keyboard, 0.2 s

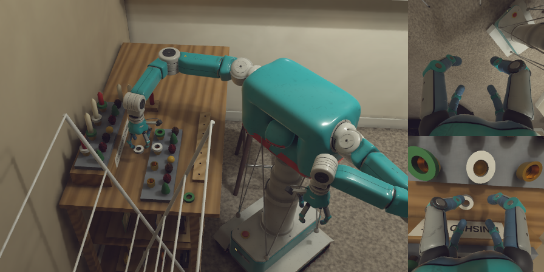R -271 1257 1261, 0 100 -1, -71 0 -70, 57, tips 0 -35 123, 35 0 123, 0 35 123, -35 0 123. L 347 1137 812, 1 100 0, -63 1 78, 70, tips 0 42 123, 41 0 123, 0 -41 123, -42 0 123. Base. Camera 2100, 0 70 72, 100 0 0

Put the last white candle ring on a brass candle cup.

R> a14 f16 w16 e3
